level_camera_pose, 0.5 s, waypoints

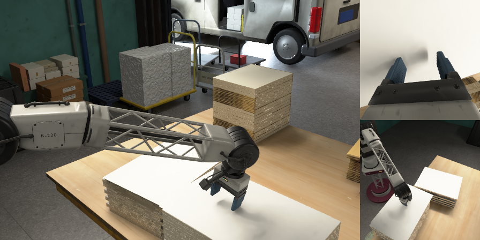R 115 699 977, -16 98 15, -70 -21 68, 71. Camera 1765, -1 41 91, 100 3 0
R529675494484598515430479568071

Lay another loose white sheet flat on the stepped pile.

R515666510521595479432530567071
